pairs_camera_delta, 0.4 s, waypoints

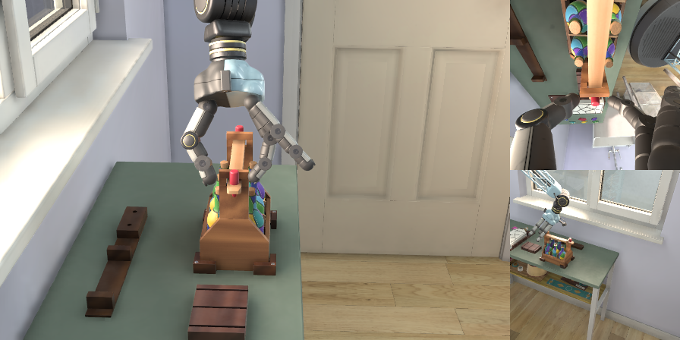R -34 1 1113, 5 100 -2, 100 -5 -6, 49, tips 0 -40 176, 30 119 162, 0 33 178, -30 117 163. Base. Camera 670, 1 -91 -42

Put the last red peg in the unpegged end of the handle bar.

position x=+9 y=-26 z=-17 rotation rx=+3.8 ry=+0.1 rz=+0.1 grip=+20 thumb thumb_x=+0 thumb_y=-8 thumb_z=+0 index index_x=+0 index_y=+6 index_z=-5 middle middle_x=+0 middle_y=+13 middle_z=+0 ring ring_x=+0 ring_y=+7 ring_z=-6 | base forward=+0 left=+0 turn_left=+0.0
